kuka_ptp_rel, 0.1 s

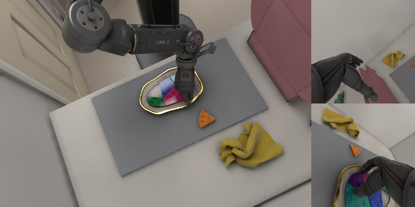R joints 88 28 -125 109 41 -78 129, 488 -131 35, 0 0 -100, 87 -49 0, 49, tips 13 9 104, 20 70 105, 5 70 105, -8 34 53, -18 33 48. L joints 133 33 -115 99 92 -68 64, 558 112 402, 0 0 -100, -100 0 0, 81, tips 13 10 103, 18 -89 104, 3 -90 105, -11 -90 102, -24 -88 86. Torso joints 745. Base. Camera 715 -275 813, -28 2 -96, 41 91 -10

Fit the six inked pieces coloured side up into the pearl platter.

R: GRIP(48.8)
R: SET_little({little_x 0.5, little_y -0.6, little_z 1.5})
